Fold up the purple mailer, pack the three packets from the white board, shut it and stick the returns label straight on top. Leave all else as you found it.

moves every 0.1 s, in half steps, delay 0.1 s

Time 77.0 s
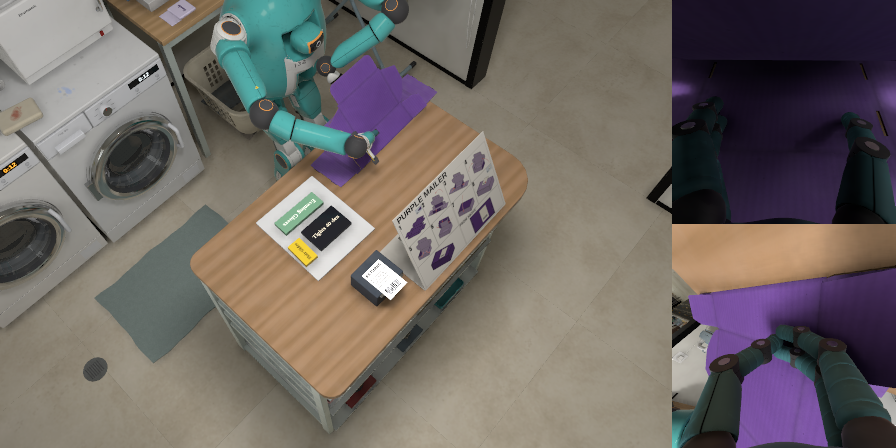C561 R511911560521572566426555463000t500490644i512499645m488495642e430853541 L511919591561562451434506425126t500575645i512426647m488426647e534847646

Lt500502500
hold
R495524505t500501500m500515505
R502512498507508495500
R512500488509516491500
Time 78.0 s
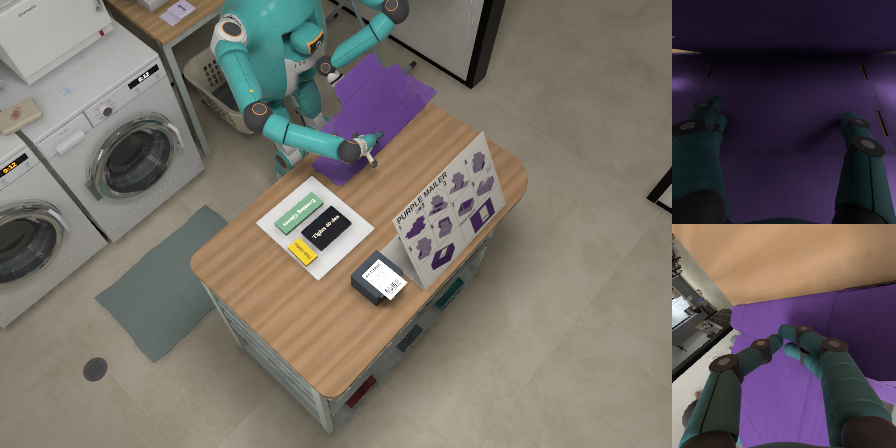C561 R517905554540563566427566481000t500491644i512502645m488507645e425854539 L511919591561562451434506425126t500575646i512426647m488426647e534846646

R533498458512520486500t500519490i500487493m500485493
R526510451508520487500t500513493i500490495m500490496
R519520444506518487500t500505497i500495497m500497499
R513528441506516489500t500499501i500501500m500502502 Lt500503498
R512526445505516491500t500496502i500502501m500504502
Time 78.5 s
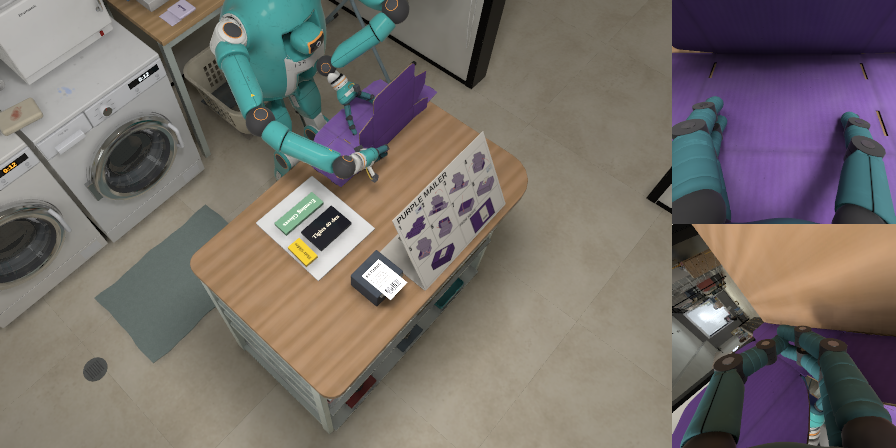C561 R524906541559552562435576499000t500496642i512501645m488502644e425860540 L511919591561563451434506425126t500575646i512426647m488426647e534846646

R509516467505510493500i500502501
Lm500501500
R500506498m500501500
Rt500503499i500498499m500497499
Rt500510495i500491496m500490496 Lt500502500
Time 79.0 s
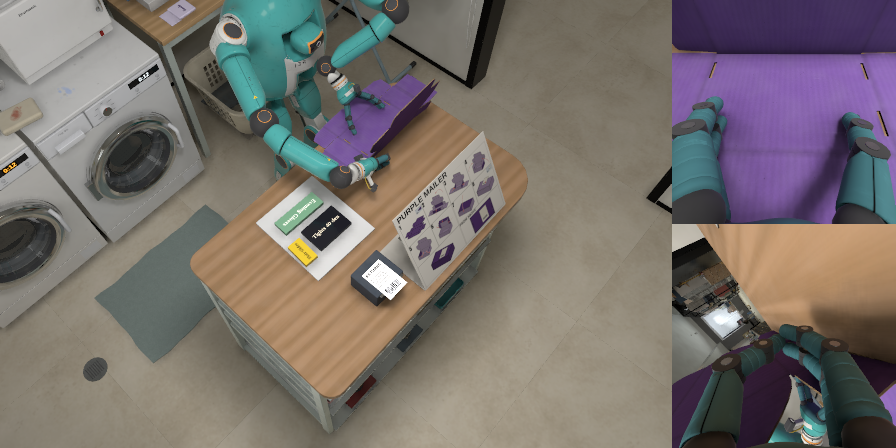C561 R525908535565547560438579504000t500493644i512503646m488506646e428864542 L511919591561563452434506425126t500575645i512426647m488426646e534846646

Rt500517490i500486493m500485493 Lt500501500
R501506496t500513492i500488494m500488495
R501508496t500506497i500495497m500495498 Lt500501500
R503508496t500499501i500501500m500501501
Rt500496502i500503501m500503501 Lt500501500
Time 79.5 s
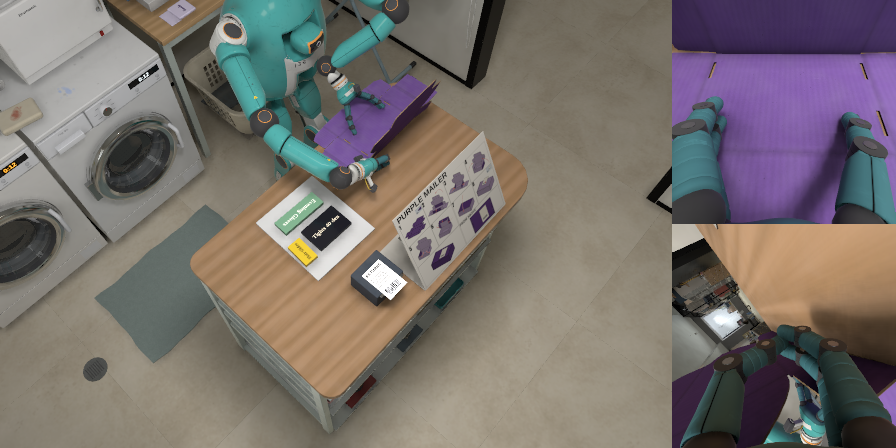C561 R525908535565547560438578505000t500496642i512501645m488502645e428865542 L511919591561563451434506425126t500575646i512426647m488426646e534846646

hold
Lt500501500
R486500486500500502500t500497501i500502501m500502501 L500512498t500494500i500507500m500508500
R454494458499496504500t500488502i500511502m500511502 L502486498t500489500i500512500m500513500
R425490436499496504500t500475502i500521501m500519501 L517460497514500502500i500512500m500512500
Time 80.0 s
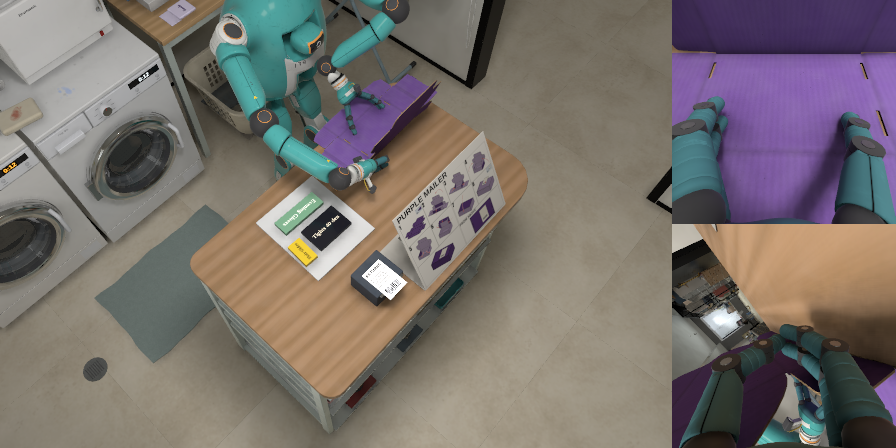C561 R522908533564548560437578504000t500492644i512504646m488505646e428865542 L511919591560564452434507425126t500574646i512430647m488430647e534846646

R413484434499498506500t500472501i500527500m500523500 L552442490518498515500t500490500i500511500m500511500
R419488451500504510500i500522500m500522500e449476478 L575446489518498525500t500493499i500510500m500505500e544432571
R441494487504512513500t500490500 L571460489514498524500t500493499i500504500m500505500
R457500514506520515500t500498500i500506500 L558474491513498522500t500494500i500504500m500505500
R460502520508524515500m500503500 L552480492511498520500t500501500m500503500
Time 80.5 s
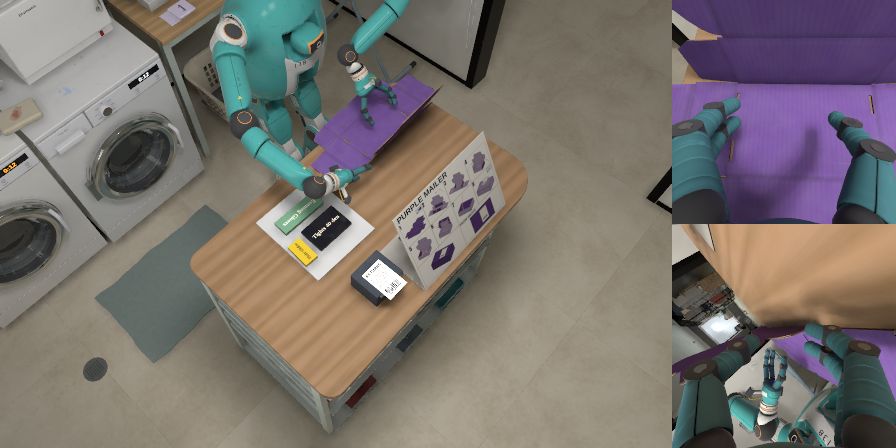C561 R503904522563553557432573508051t500463645i512532647m488532647e413859536 L525907589550579463434506425097t500558646i512445647m488443647e543832659

R460496524508528515500 L544480493510500516500t500493502i500510501m500510501
R454492535511534520500t500501500 L523490495t500498500i500502500m500502500
R445492544512542524500t500501500 L506500499502500502500t500498500m500502500
R439492553512546528500 Lt500491500i500506500m500506500
R444490562512544530500t500502500 Lt500500499i500498499m500498499
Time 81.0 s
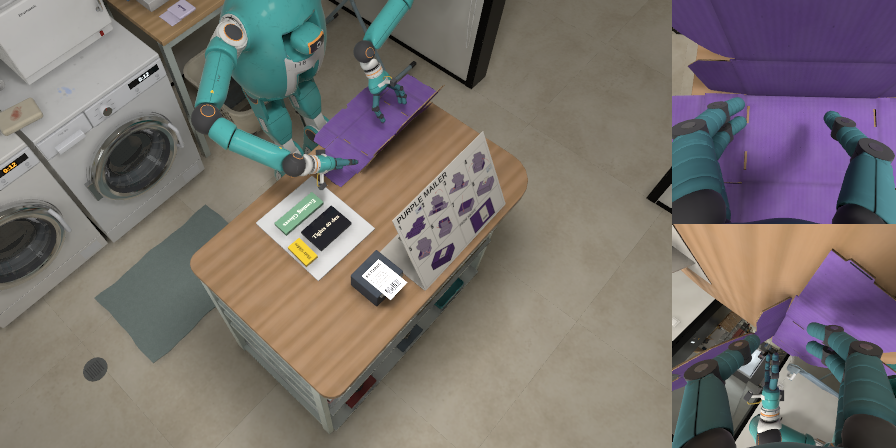C561 R490902531569560540428557539051t500464646i512533647m488533647e386847534 L532903587542585468434505425089t500555646i512449647m488449647e546829665

R458494575507536531500
R469496584501528531500t500501500e490428513 Lm500495500
R479498594499518530500e513430510
R490500604497512530500e540446504
R496500607493510529500e560450503
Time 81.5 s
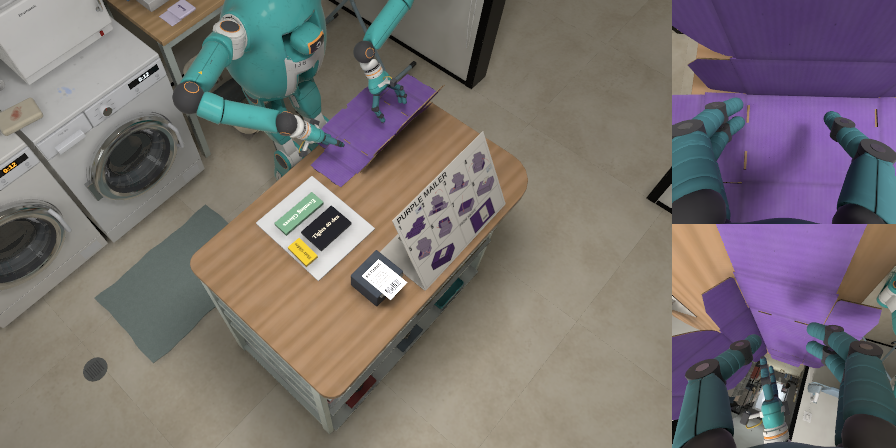C561 R481900554560576525429536560050t500466646i512533647m488533647e377827537 L532903587542585468434505425090t500554645i512448646m488447647e546829665

R495506609493508531500e577458502
R500498607493508529500e590458508
R498502607495510530500e603462512
R497504574497508520500
R497504530
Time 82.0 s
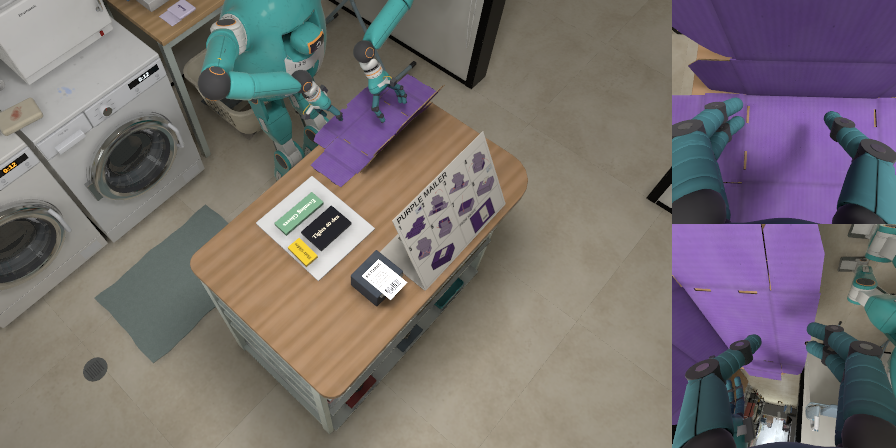C561 R480901584538591518426519564050t500466646i512533647m488533647e399815539 L532904587542585468434505425090t500554645i512447646m488447647e546829665

R499498504500500502500
hold
hold
R502502500
L500504500
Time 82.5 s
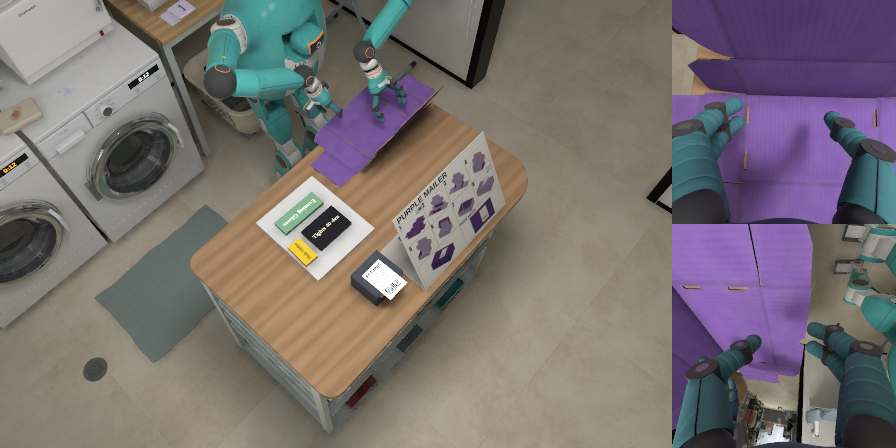C561 R480901586537591517426518565050t500466646i512533647m488533647e403814539 L532903587542585468434505425090t500554645i512447646m488447647e546829665

R502498502 L500506500
L502504500
R502500502
hold
hold
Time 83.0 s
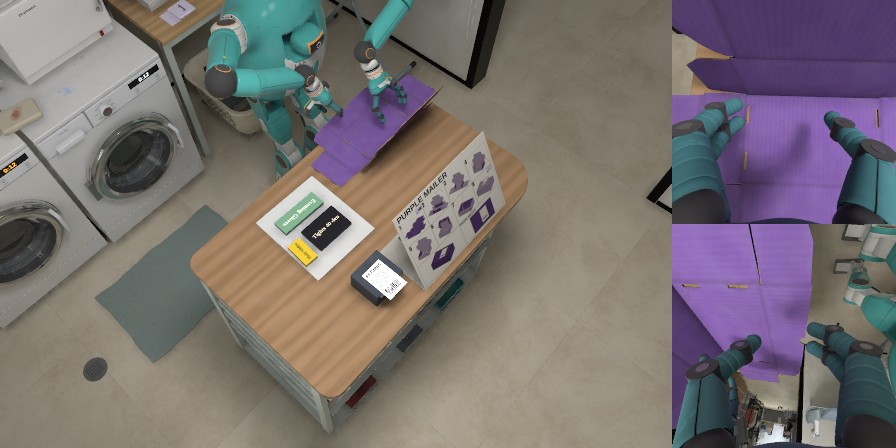C561 R480901586537591517426518565050t500466646i512533647m488533647e404814540 L533904587542585468434505425090t500554645i512447646m488447647e546830665

R501532518484502502500 L507524495507498509500
R502562537467504501500 L514546490515498521500
R506572539468504497500 L516554490517498523500
R508566528475504492500 L516550490515498521500
R509556509482502487500 L509544491512500516500
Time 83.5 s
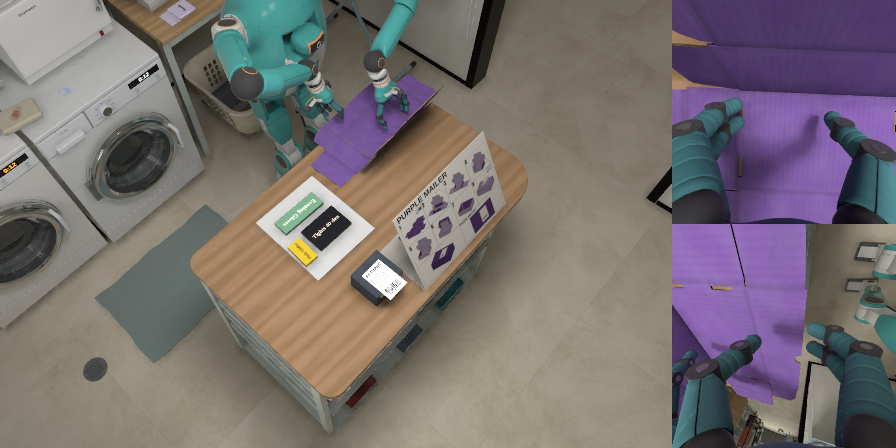C561 R481914592537593498427530562050t500466646i512533647m488533647e421819541 L535913586531592478435504424090t500554645i512447646m488447647e546835663

R513542494486500486500e530548503 L503534494507500509500
R518516487490500488500 L500528498
R521490485493500491500 L500522500
R514474488 L502522502m500502500
R514462488500500500500
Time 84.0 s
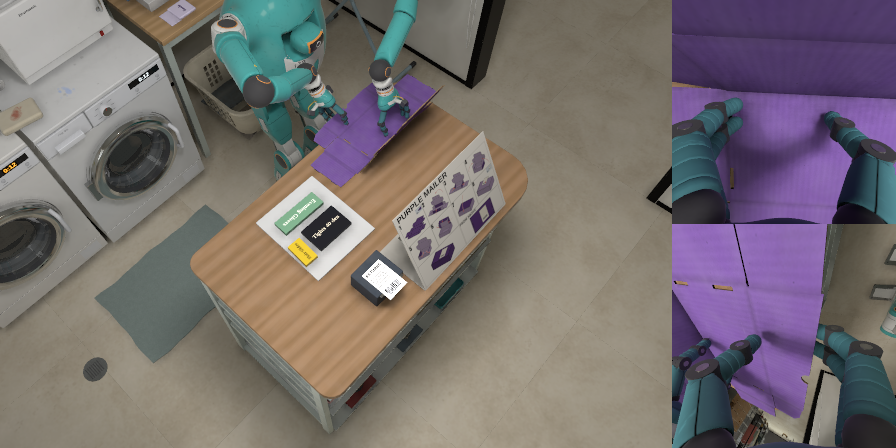C561 R485919590546588488432543559051t500466646i512533647m488536647e429828542 L536919584526595482435504424091t500554645i512447646m488445646e545840661

R521452483503500505500i500499499m500496499e485446508 Lm500503501
R530446474507500509500m500494499 L501522504m500504502
R539452468510500516500m500492499
R549460461513500518500i500496499m500491499 Lt500499501
R555472458516502517500m500490499 Lm500505502
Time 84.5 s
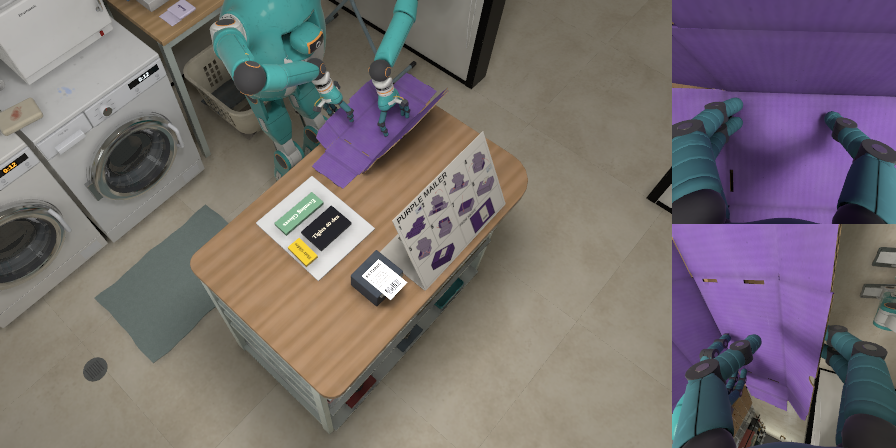C561 R491908585538592494428533561054t500466646i512537647m488538647e424816544 L536919584526595482435504424092t500555645i512447646m488445646e545840661

R557482458514502514500i500494500m500490499 Lm500505502
R552494462511500510500i500493500m500490499e516506504
R548506465505500505500m500490499 Lm500506502
R539512472i500494500 Lt500498500
R532514477
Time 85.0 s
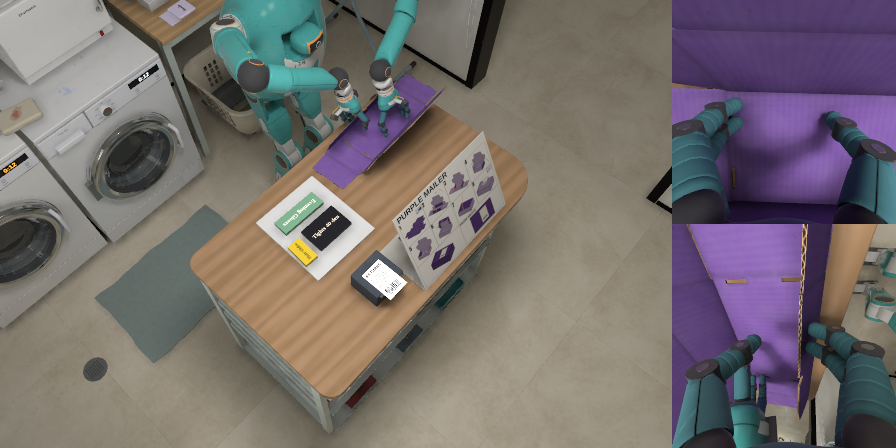C561 R503906575528596503426520564049t500466646i512533647m488531646e427815545 L536919584526595482435504424092t500555646i512447646m488445646e545840661

R525514480 Lm500506502
R521514485m500497500 Lm500507502
R514510490i500494499m500499500 Lt500497501
Rm500499500 Lm500507502
Ri500492499m500501500
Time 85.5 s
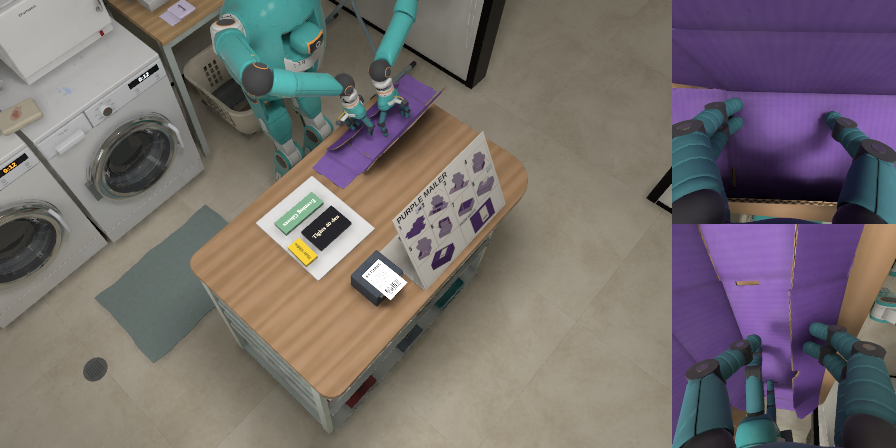C561 R507909572528596503426520564050t500466646i512536647m488529646e430819545 L536919584527595482435504424092t500555645i512447646m488446646e545840660

Ri500491499 Lm500508502
R505504497498498498500 Lt500496500
R487486508498496498500i500490499m500502501
R464468521500494498500i500490499
R448466533i500492499m500503501 Lm500509502
R440472537500496498500i500494499m500502500e460464500 Lt500496501
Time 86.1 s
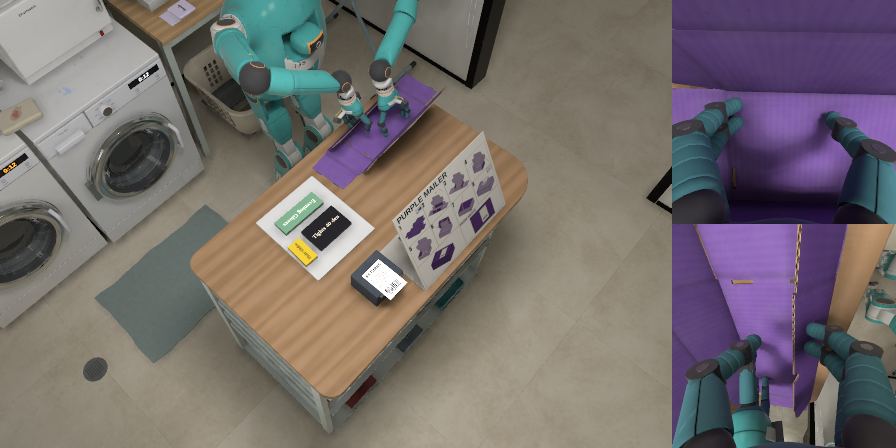C561 R503906574528596503424520562048t500466646i512531646m488531647e426816545 L536919584526595483435504424091t500555645i512447646m488446647e545840660

R428462523500484502500
R421452502499470506500i500501500 Lm500510502
R423470486491454509500i500505501
R429494477480440509500i500507501 Lt500495501
R433504474478434511500
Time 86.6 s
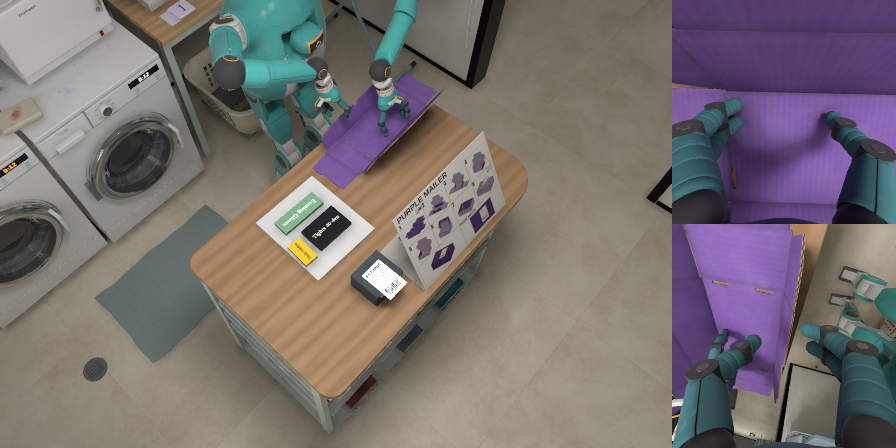C561 R483896579525597505412521543047t500466646i512527646m488533647e409809543 L536919584527595483435504424091t500555646i512447646m488446647e545840661

R435506474476434510500 Lt500495500
R435506474476434510500e456494499 Lm500511501
R441504477478440509500e457494502
R464502484485462506500
hold
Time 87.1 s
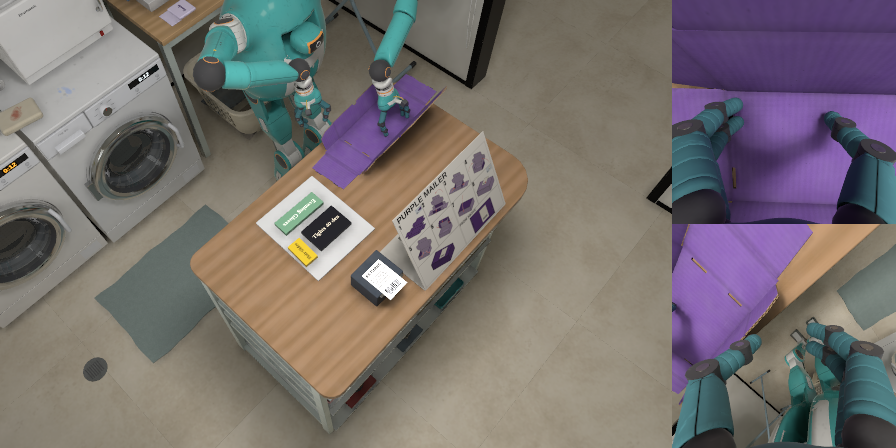C561 R464897572517598495403516480050t500466646i512533647m488533647e396808542 L536919584527595483435504424091t500554645i512447646m488446647e545840661

R502502498
Lm500511501
R503506496500496500500 Lm500512501
R498534486500470500500
R496564473498442500500
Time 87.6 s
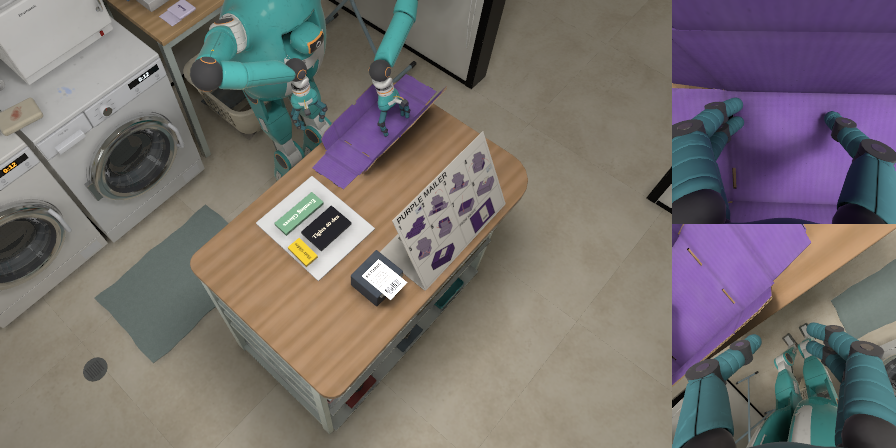C561 R462898571517598493405514472050t500466646i512533647m488533647e395809542 L536919584526595483435504424091t500555645i512447646m488446646e545840661

R502574462498432500500e496536485 Lt500494501
R513566457500434500500 Lm500512502
R538540451502452502500
R562516451501472506500
R578504465505484507500
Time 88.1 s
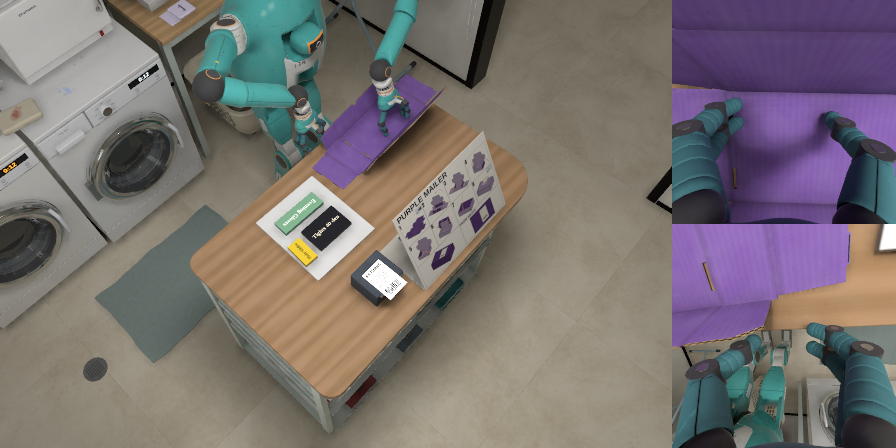C561 R465914561518598501433513427050t500466646i512533647m488533647e396818538 L536919584526595482435504424090t500554646i512447646m488446646e545840661

R585500489509492507500
R582498521509496507500
R572498547509498507500e584506517 Lm500512501
R553504563502500512500t500494501 Lt500499500
R535508564495500517500t500489502
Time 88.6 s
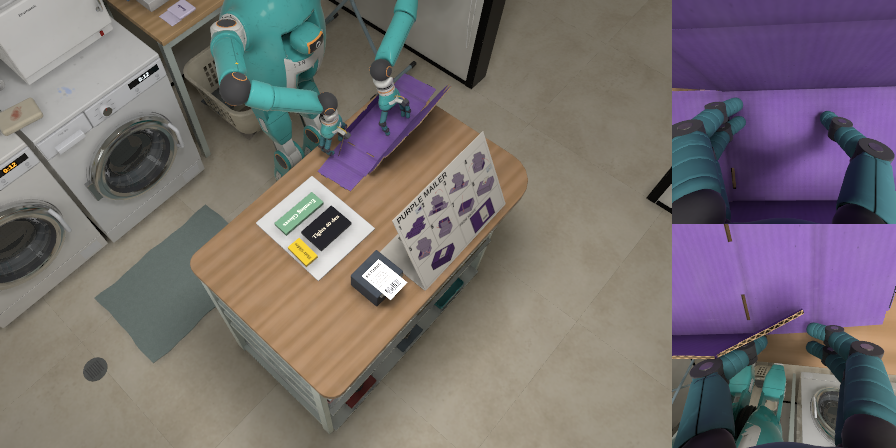C561 R484914561510599510439514422041t500474644i512533647m488533647e416821539 L537919584526595481435503424084t500549646i512447646m488448647e546840661

R506506554493500517500t500492501 Lt500504500
R489504535t500494500 Lt500504500m500509501
R487496490502502488500 Lt500505500
R494490444503504470500t500499500 Lt500505500m500507501
R494490420501504470500 Lt500506500
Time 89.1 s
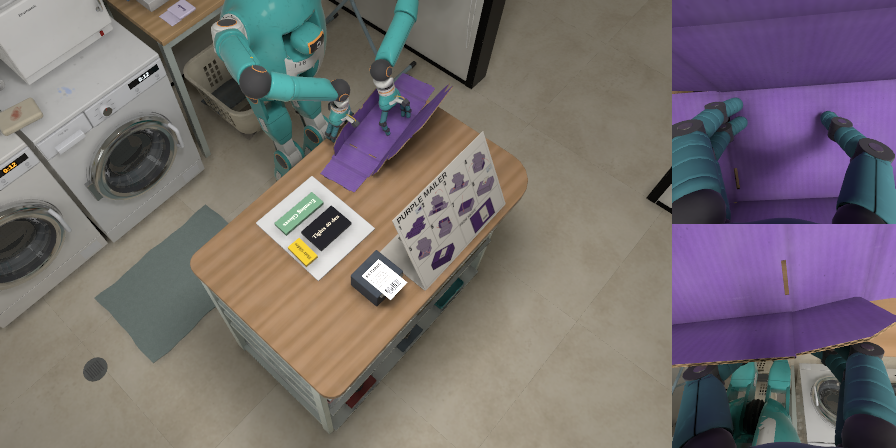C561 R487915572504600508438508422054t500462646i512533647m488533647e425820543 L537919585527595482435504424085t500551646i512447646m488450646e545840661

R495494416499502478500t500502500 Lm500505502
R497494415499502482500t500506499i500496499m500496499e439504487 Lt500505500
R496494420496504485500t500514497i500490498m500490498 Lm500504502
R498498449t500521495i500485497m500485497 Lt500501500m500503502
Rt500500501i500503501m500503501 Lm500502501
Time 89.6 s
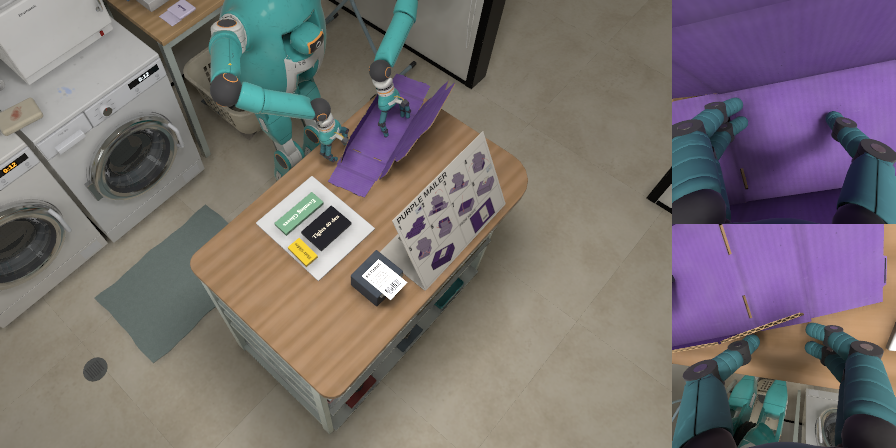C561 R485912550526596505439521423046t500466645i512530646m488530646e405821538 L536919584527595483434505425091t500557646i512447646m488451647e545840660

Rt500492503 Lm500502501
R502500500500500500500t500486504 Lt500499499m500501501
Rt500490501 Lm500500501
Rt500492501 Lm500499501
Rt500493500 Lt500498500
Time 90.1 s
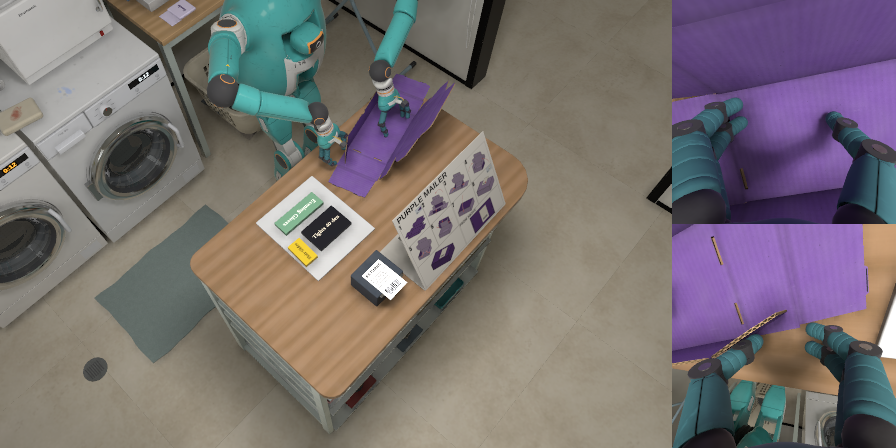C561 R485912547526596505439521424048t500467646i512532647m488532647e404821537 L536919584527595483434505425090t500556645i512447646m488450647e545840660

Lm500499501
Lt500498501
Rt500496500 Lm500498501
R497500506500498500500t500497500 Lt500498501
R481500515498494502500t500498500 Lt500498501m500498502
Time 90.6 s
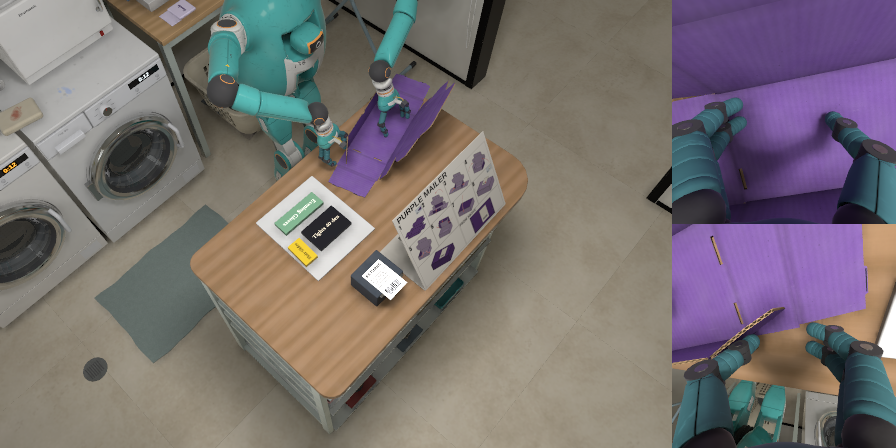C561 R485912547526596505439521424052t500464646i512533647m488532647e404821537 L536919584527595482434505425090t500555645i512447646m488449647e545840660

R469498519495492503500 Lt500497501m500497502
R462498521495490503500t500501500
R458498524495482505500t500503500 Lm500496501
R455494529493468507500
R454492533493458509500t500503500 L501512508t500498500
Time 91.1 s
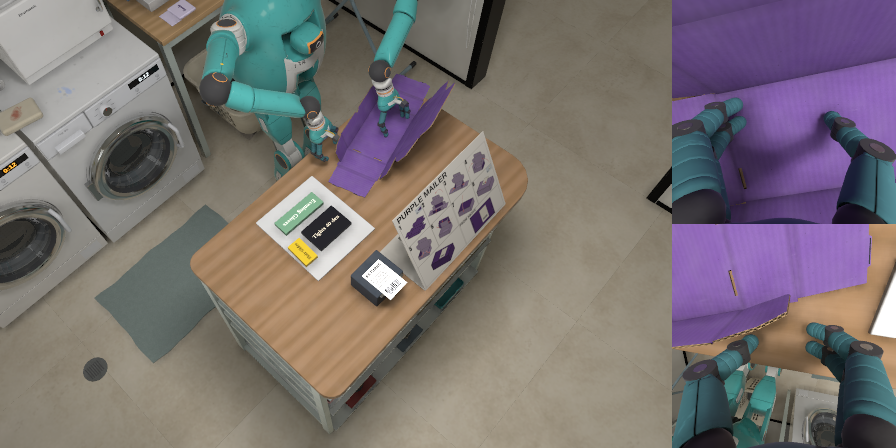C561 R476911553523597504447516417052t500463646i512533647m488532647e399819538 L536919584527595482434505425089t500554646i512447646m488449647e545840660

R454490533492456511500 L501488508497494504500m500496500
R464492525493466509500e491486505 L499452508494492499500
R482496511495482503500 L493410507491496493500t500500499m500499499e501438518
L486420510493500491500t500501499m500501499
L493464505m500502499
